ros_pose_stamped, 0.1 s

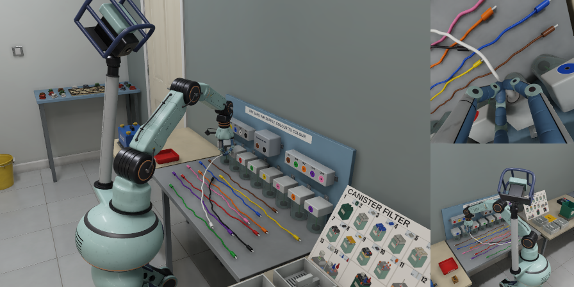R 525 269 112, 4 0 -100, 91 41 4, 0, tips 0 -5 146, 10 3 145, -6 0 141. Base. Camera -396 -1257 871, 46 81 -37, 87 -49 0
pose: {position: {x: 0.5251, y: 0.2693, z: 0.1116}, orientation: {x: 0.545, y: 0.838, z: 0.013, w: 0.018}}
gripper: {position: 0.0000}
thumb: {thumb_x: 0.0000, thumb_y: -0.0048, thumb_z: 0.1463}
index: {index_x: 0.0096, index_y: 0.0030, index_z: 0.1452}
middle: {middle_x: -0.0060, middle_y: 0.0000, middle_z: 0.1411}
base: {forward: 0.0000, left: 0.0000, turn_left: 0.000}

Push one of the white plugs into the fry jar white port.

pose: {position: {x: 0.5275, y: 0.2686, z: 0.1118}, orientation: {x: 0.547, y: 0.837, z: 0.015, w: 0.021}}
gripper: {position: 0.0541}
thumb: {thumb_x: 0.0000, thumb_y: 0.0344, thumb_z: 0.1114}
index: {index_x: -0.0308, index_y: -0.0179, index_z: 0.0977}
middle: {middle_x: 0.0276, middle_y: -0.0161, middle_z: 0.1038}
